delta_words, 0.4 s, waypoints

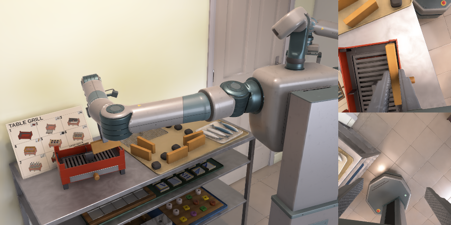R 661 503 1597, 0 100 0, 93 0 -36, 128. L -292 672 1267, 10 99 5, 43 0 -90, 17. Base. Camera 873, 0 40 92, 100 1 0

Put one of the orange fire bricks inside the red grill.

R right 0 tipaway 0 L down 21 close 17 B500500500
